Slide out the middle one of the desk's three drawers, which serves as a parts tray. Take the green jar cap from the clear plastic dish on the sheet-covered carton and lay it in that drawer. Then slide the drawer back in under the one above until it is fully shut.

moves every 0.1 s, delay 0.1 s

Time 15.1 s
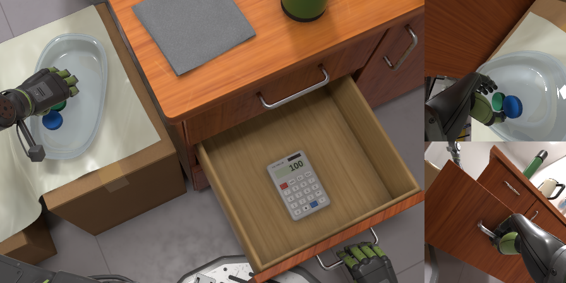C573 R568772269471576558466435568000t514548622i521553626m504548624r488548621l472559610e606719160 L412761349479594526422500438056t515489624i521417625m504417625r488416622l472414609e399681258

hold
R501499499 L500499500
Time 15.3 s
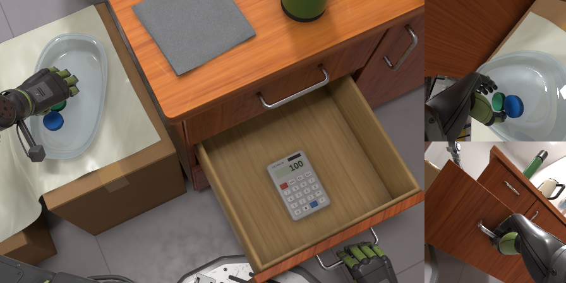C573 R567772269471576558465435568000t514548622i521553626m504548624r488547621l472558610e606719160 L412761349479594526422500438056t515489624i521418625m504417625r488416622l472414609e399681258

hold
hold
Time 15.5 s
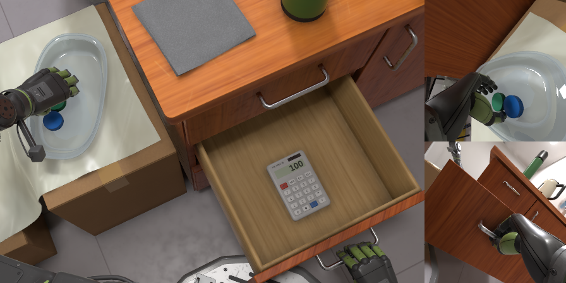C573 R567772269471576558465435568000t514548622i521553626m504548624r488547621l472558610e606719160 L412761349479594526422500438056t515489624i521417625m504417625r488416622l472414609e399681258

hold
Lt500498500i500501500m500501500r500501500l500501500
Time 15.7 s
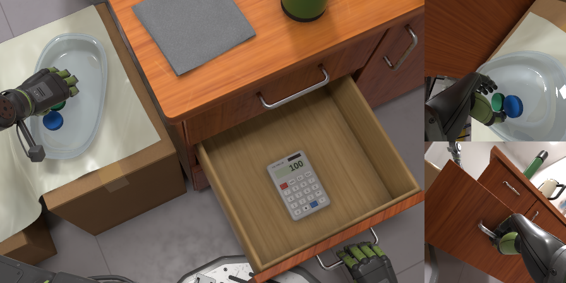C573 R567772269471576558465435567000t514548622i521553626m504548624r488547621l472558610e606719160 L412761349479594526422500438056t515489624i521417625m504417625r488416622l472414609e399681258

Lt500488500i500512500m500512500r500512500l500512500
Ll500512500
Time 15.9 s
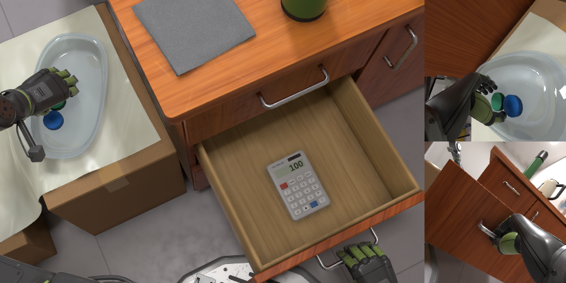C573 R567772269471576558465435567000t514548622i521553626m504548624r488547621l472558610e606719160 L412761349479594526422500438055t515488624i521418625m504418625r488417622l472415609e399681257

Lt500493500i500508500m500507500r500508500l500506500
Lt500496499i500500499m500500499r500504500l500503500
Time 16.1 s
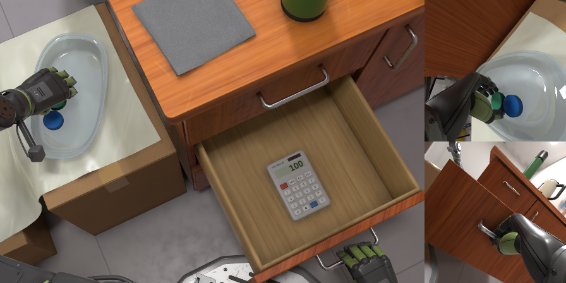C573 R567772269471576558465435567000t514548622i521553626m504548624r488547621l472558610e606719160 L412761349479594526422500438039t515481625i521427626m504426626r488427622l472425609e399681258

Lt500489498i500502499m500501499
Lt501483496i500506498m500504498
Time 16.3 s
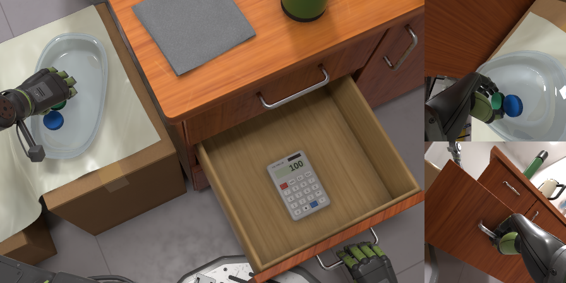C573 R567772269471576558465435567000t514548622i521553626m504548624r488547621l472558610e606719160 L412761349479594526422500438040t515480624i521426625m504425625r488428622l472425609e399681258

Lt501485497i500507499
Lt501485497i500509499m500508499r500502500l500502500
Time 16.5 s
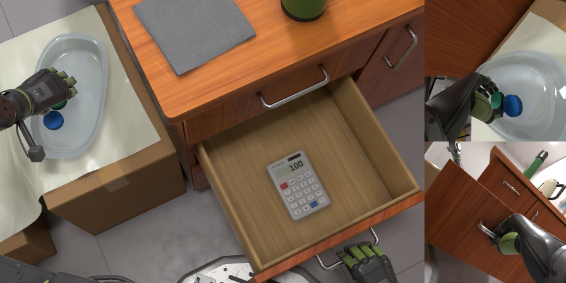C573 R567772269471576558465435568000t514548622i521553626m504548624r488547621l472558610e606719160 L412761349479594526422500438037t515478624i521426625m504424625r488429622l472427609e399681258

hold
Li500510499r500502500l500502500
hold
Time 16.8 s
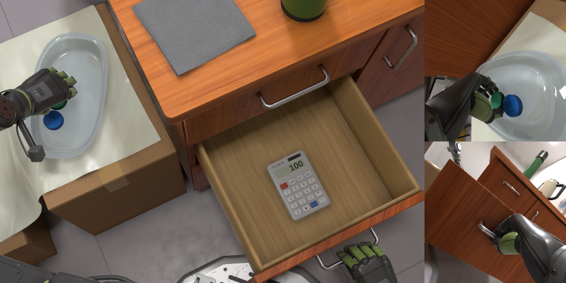C573 R567772269471576558465435568000t514548622i521553626m504548624r488547621l472558610e606719160 L412761349479594526422500438037t516478624i521426625m504425626r488430622l472428609e399681258

hold
L500497500
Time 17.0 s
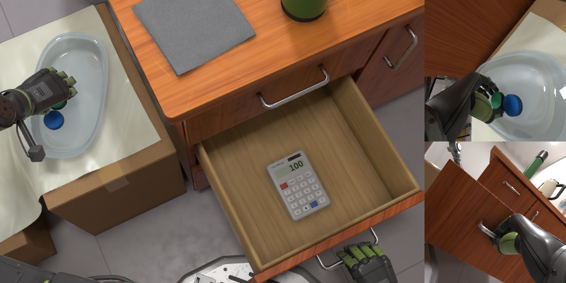C573 R567772269471576558465435568000t514548622i521553626m504548624r488547621l472558610e606719160 L412761349479594526422500438037t516478624i521427625m504425626r488431622l472429609e399681258

L500488500
L501477500
